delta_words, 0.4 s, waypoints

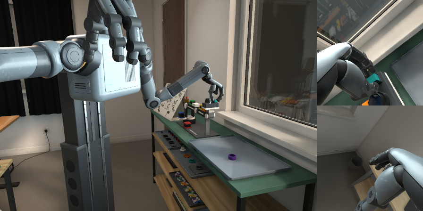R -75 -6 356, 0 100 0, 77 0 -64, 96, tips 17 -13 122, 29 106 123, 6 107 125, -18 107 121. L 344 261 1352, -6 100 1, -97 -5 -25, 21, tips 16 -28 123, 25 -65 125, 6 -64 124, -14 -43 56. Base. Camera 515, 0 21 98, 100 2 0

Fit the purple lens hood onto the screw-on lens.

R right 0 ccw 1t500500500i500500500 L up 5 open 1t500500501i500499500m500500500r500501504 B500500500
